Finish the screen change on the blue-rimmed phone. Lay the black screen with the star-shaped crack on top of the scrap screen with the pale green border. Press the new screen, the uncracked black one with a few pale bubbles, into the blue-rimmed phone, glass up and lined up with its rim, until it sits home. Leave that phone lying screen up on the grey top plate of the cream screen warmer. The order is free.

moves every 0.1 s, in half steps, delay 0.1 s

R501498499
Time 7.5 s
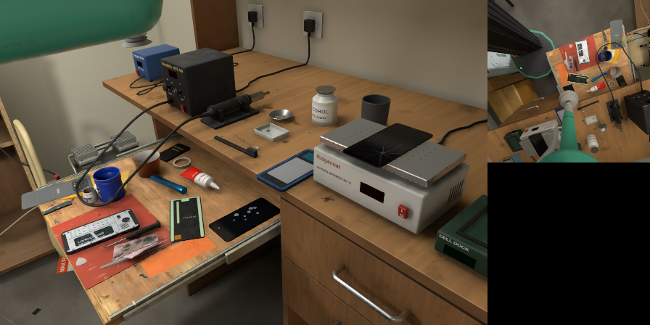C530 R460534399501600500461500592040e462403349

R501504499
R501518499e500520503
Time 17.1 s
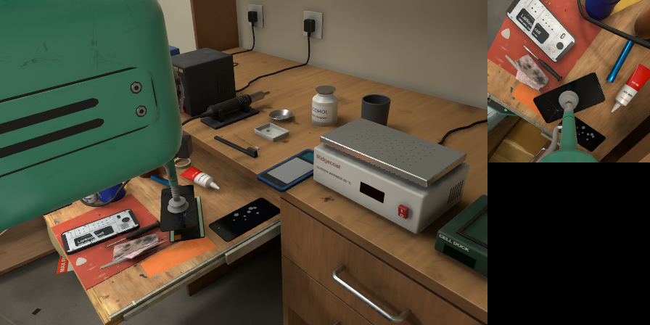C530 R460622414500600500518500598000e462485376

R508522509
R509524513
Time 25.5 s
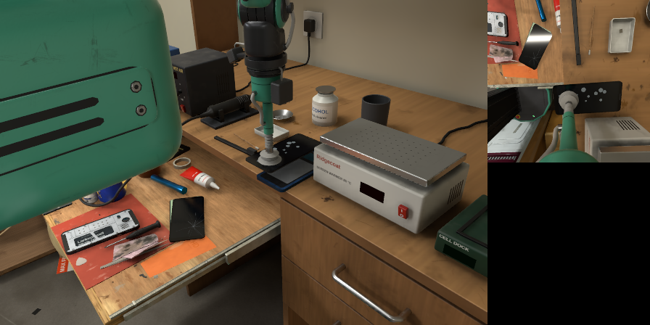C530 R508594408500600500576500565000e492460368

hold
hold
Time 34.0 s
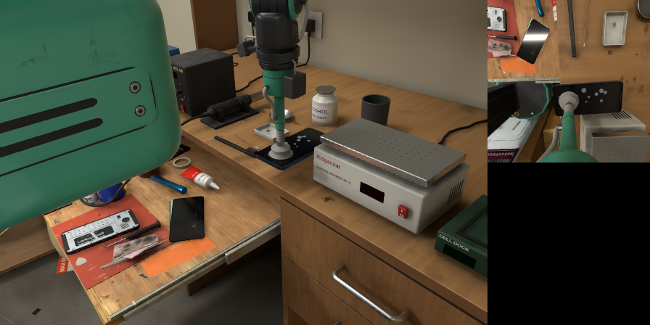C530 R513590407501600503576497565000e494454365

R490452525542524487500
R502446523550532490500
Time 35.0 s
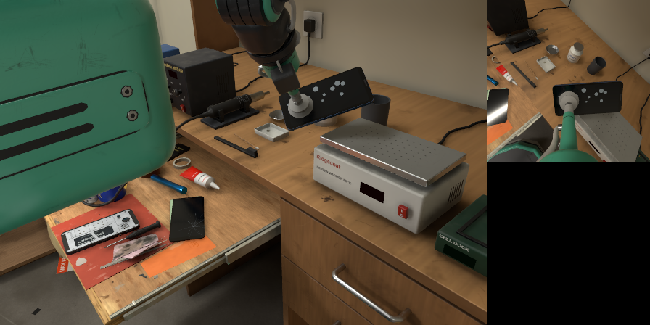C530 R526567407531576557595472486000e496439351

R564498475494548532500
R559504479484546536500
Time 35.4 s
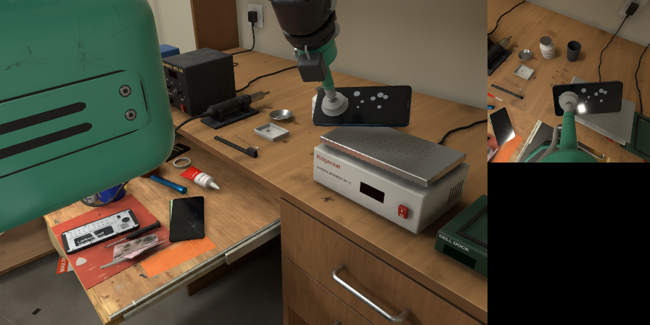C530 R539567401528587540588493454000e502437348

R545522484468538537500
R540528485468538537500
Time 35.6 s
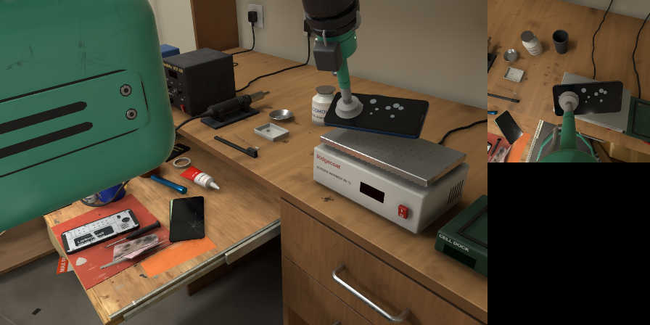C530 R542569400523592530583497444000e503438349

R533530489467536532500
R517528492472530525500
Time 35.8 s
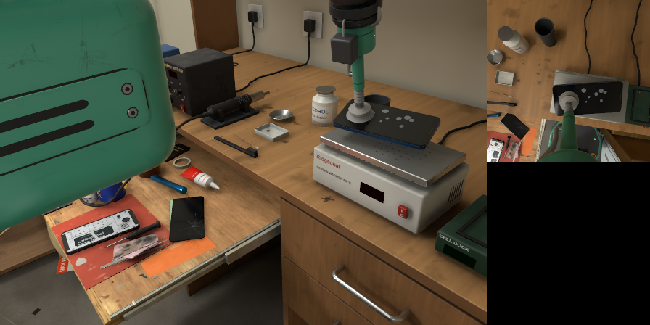C530 R547572399510599513572502431000e510447352

R507520496481522517500
R501516499490512509500
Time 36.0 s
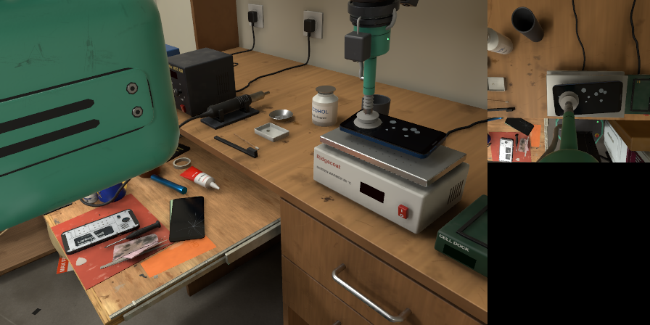C530 R549575398503600503564500424000e512452354

R501516499
R501518499
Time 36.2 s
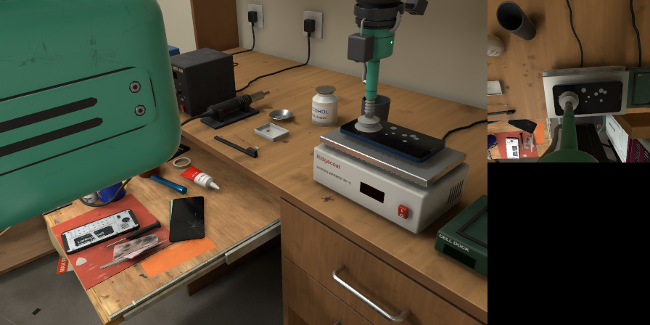C530 R549577398500600500562500421000e513454355

R503516500
R501510501
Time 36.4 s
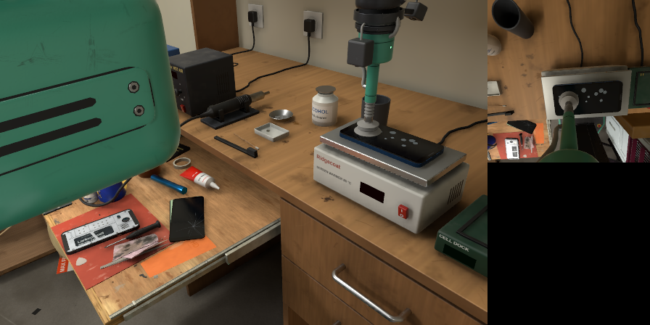C530 R549578398500600499562499421000e513456355

R501508501
hold
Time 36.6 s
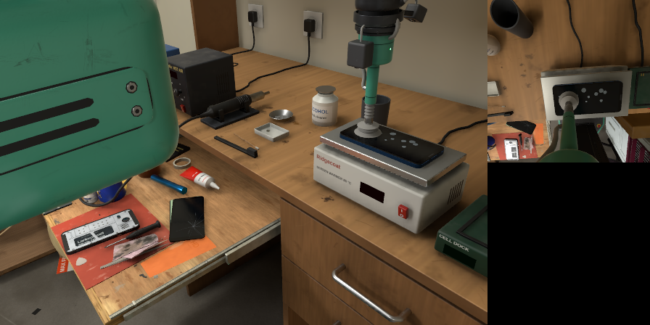C530 R549578398500600499562499421000e513456355

hold
R501508501500500500530
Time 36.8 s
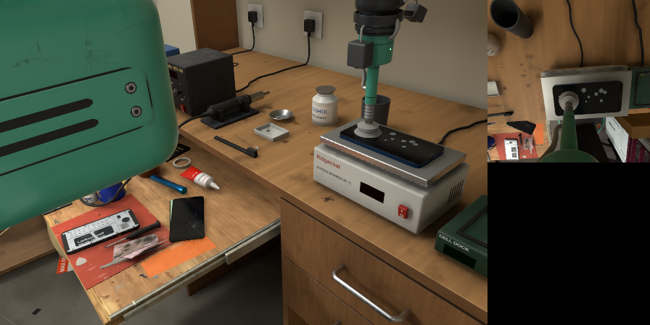C530 R549578398500600499562499421000e513456355

hold
hold
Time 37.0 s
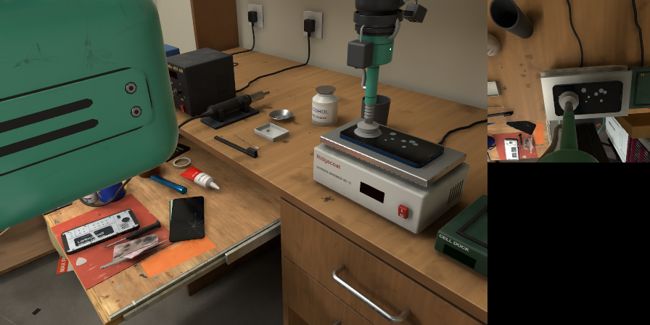C530 R549578398500600499562499421000e513456355

hold
R496496493504500499500
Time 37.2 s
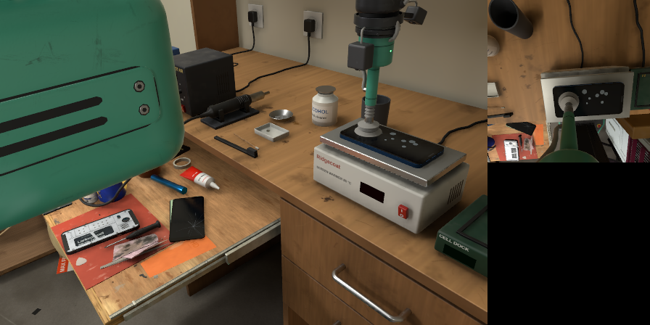C530 R550579399500600499562499421040e513456355

R489482485509500495500
R481468476518500487500
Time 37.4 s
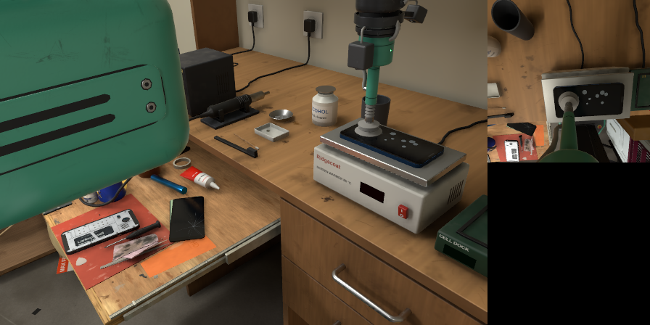C530 R549578398502600502562501421040e512452354

R475450469528500477500
R475442466531500475500
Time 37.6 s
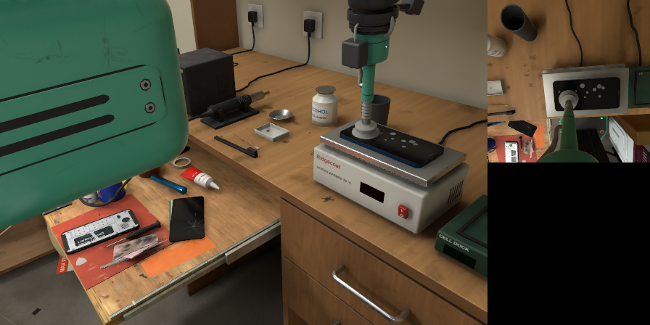C530 R546573395510599512562503421040e508443350

R482458474522500480500
R489478485513500488500
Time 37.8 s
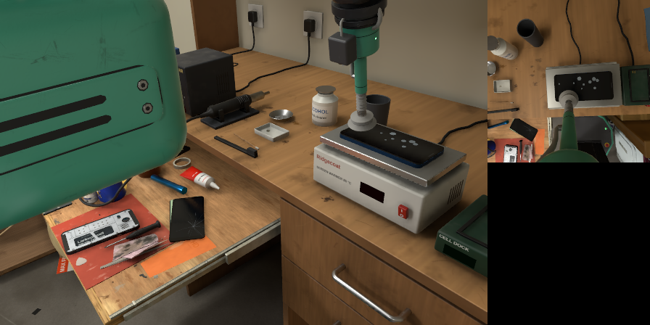C530 R544568392518596521562506422040e505435346

R493486493510498493500
R493484493509500492500
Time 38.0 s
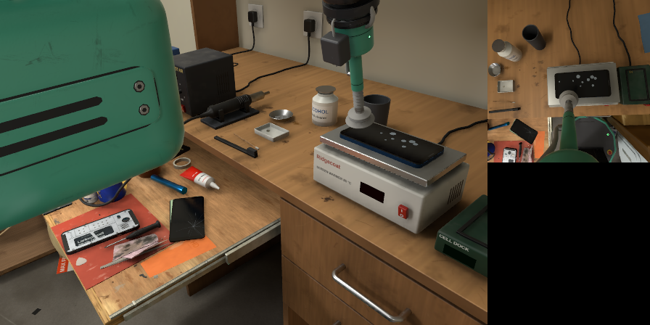C530 R543567391520595525563507422040e504434344

R495484488509500492500
R494484487510500491500
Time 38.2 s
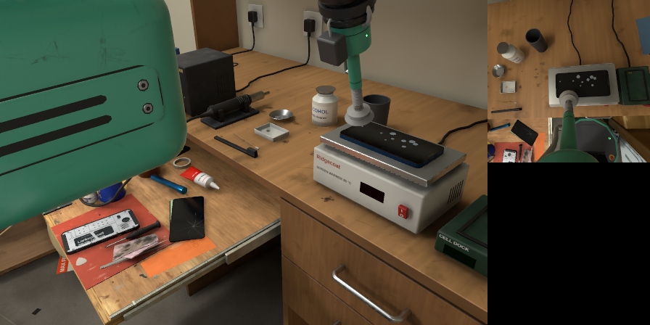C530 R543565391523593528563507423040e502432343

R492484485512500492500
R492484488510500493500
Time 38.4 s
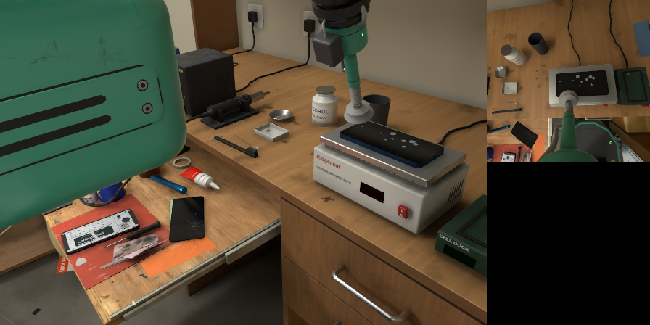C530 R542564390526592530563508423040e501431342

R492484488510500493500
R494482487510500491500
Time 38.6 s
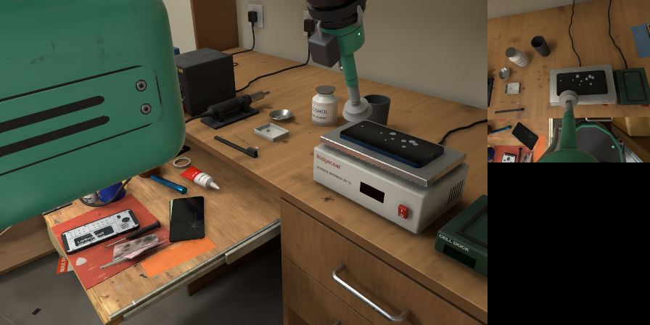C530 R541562388529589535563509423040e500429339

R492482485512500489500
R497482481511502488500
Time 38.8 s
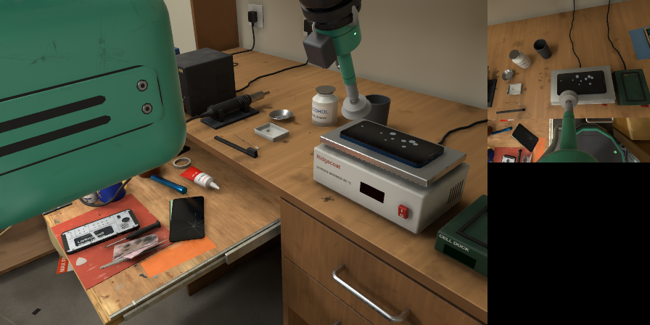C530 R541561388531587537564510423040e499429339

R494482481511502488500
R488482489513498491500
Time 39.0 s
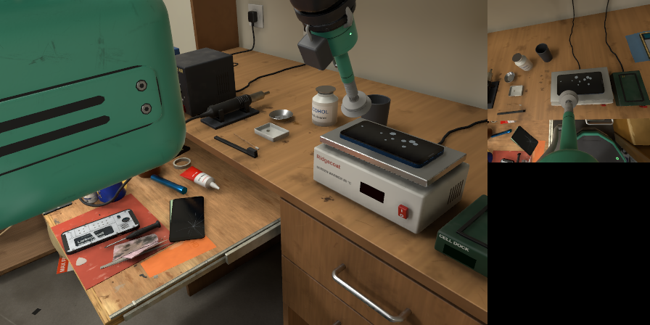C530 R540559385536584541563510423040e497427336

R485482492513498494500
R488480489513500491500
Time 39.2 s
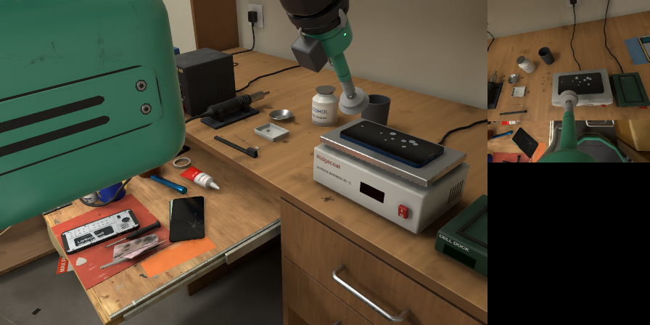C530 R538557385538581545565512425040e497427336

R488476484516500485500
R487476482518500484500
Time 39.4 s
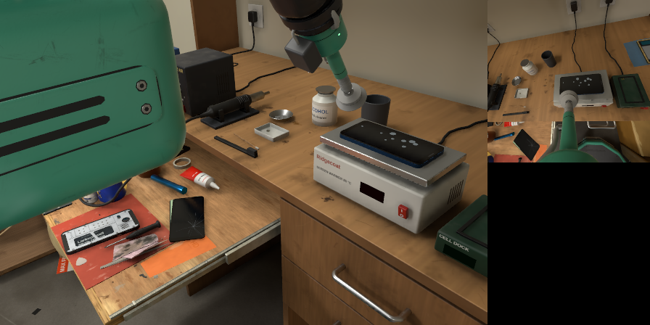C530 R537555383542576550565513425040e495426334

R491482487513500491500
hold
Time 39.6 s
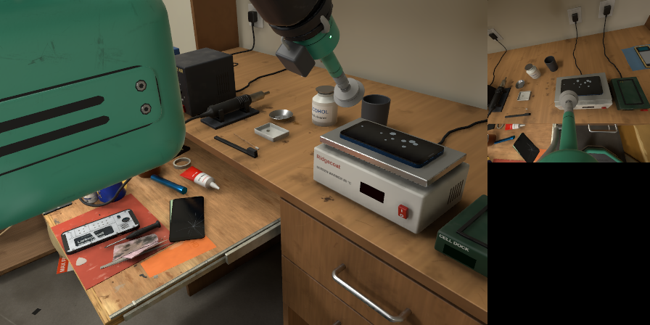C530 R535553382545571554566514426040e495426333

hold
hold
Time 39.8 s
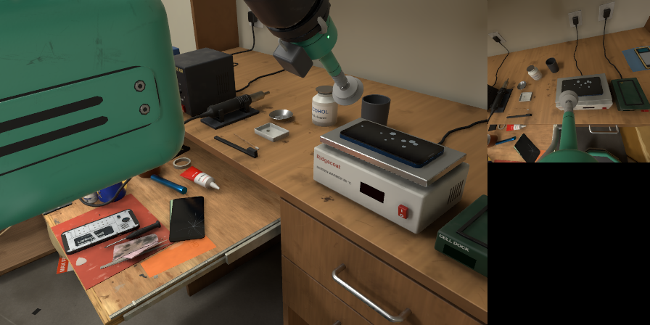C530 R536552382545571554566515426040e495426333

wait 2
R500500494
hold
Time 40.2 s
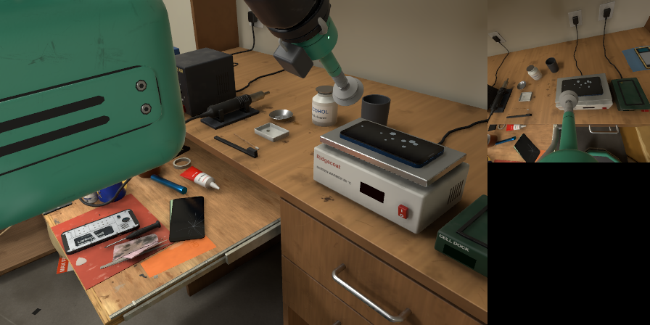C530 R536552382545571554566515426040e495426333

hold
R500498497
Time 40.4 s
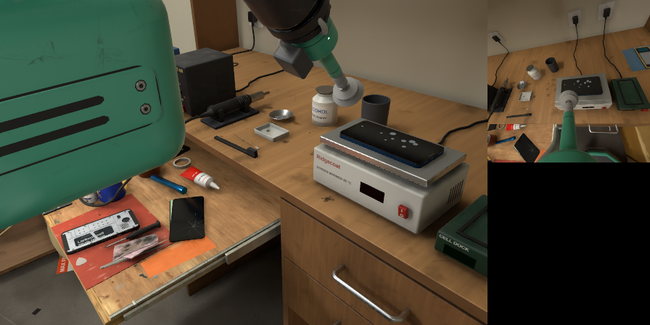C530 R536553382545571554566515426040e495426333

hold
hold
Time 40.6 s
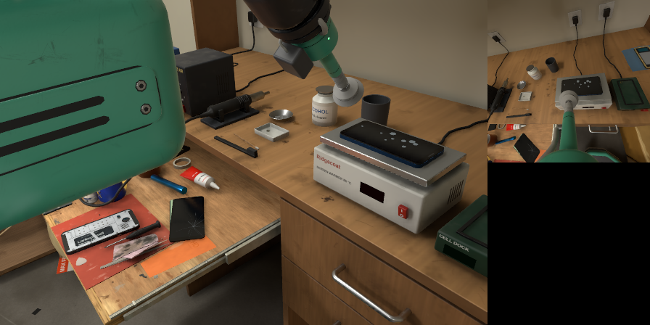C530 R535552382545571554566515426040e495426333

hold
hold
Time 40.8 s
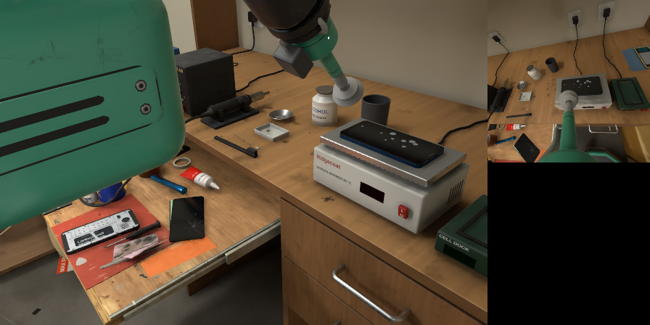C530 R535552382545571554566515426040e495426333

hold
hold
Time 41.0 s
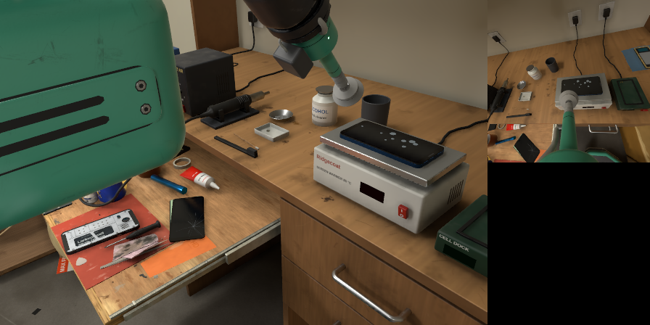C530 R535552382545571554566515426040e495426333

done
